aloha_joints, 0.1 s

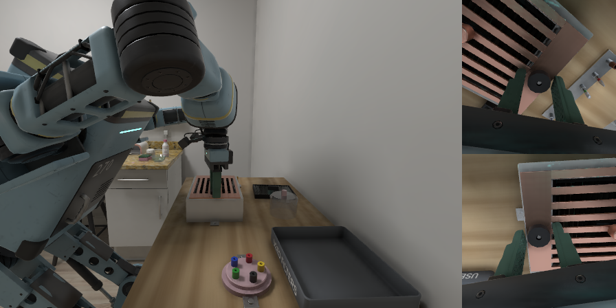R joints 147 29 -111 117 -74 73 72, 429 -101 885, 0 0 -100, -16 99 0, 35. L joints 133 30 -94 116 98 -87 -72, 432 87 886, 1 0 -100, -38 93 -1, 35. Torso joints 324. Base. Camera 424 -684 1093, 8 98 -18, 100 -8 2
[2.313, 0.521, -1.646, 2.023, 1.703, -1.513, -1.258, 0.31, 2.568, 0.515, -1.933, 2.049, -1.293, 1.280, 1.262, 0.32, 0.324, 0.000, 0.000, 0.000]

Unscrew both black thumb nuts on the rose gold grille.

[2.304, 0.519, -1.633, 2.023, 1.697, -1.526, -1.643, 0.31, 2.606, 0.501, -1.975, 2.050, -1.271, 1.245, 1.641, 0.32, 0.323, 0.000, 0.000, 0.000]
